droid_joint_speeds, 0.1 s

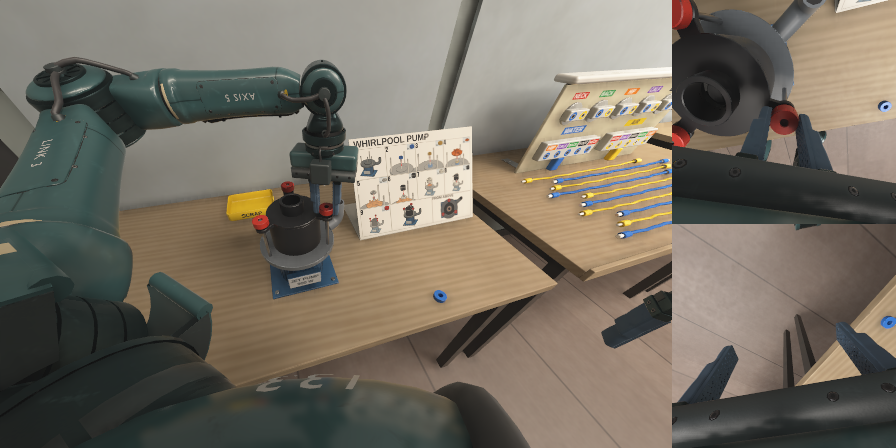R joints -27 133 25 119 -60 65 -138, 383 -279 206, 0 0 -100, 0 100 0, 110. L joints 115 54 -102 111 -73 92 75, 413 231 233, -1 0 -100, 33 -94 0, 28. Torso joints 330. Base. Head 29 41. Camera 103 40 506, 66 36 -66, 48 -88 0

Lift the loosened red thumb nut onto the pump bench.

[0.02, 0.00, 0.02, -0.01, 0.03, 0.04, -0.01, 0.00, 0.23, -0.03, -0.26, -0.06, 0.17, -0.12, 2.08, 0.85, -0.014, 0.000, 0.000, 0.00, 0.00, 0.00]
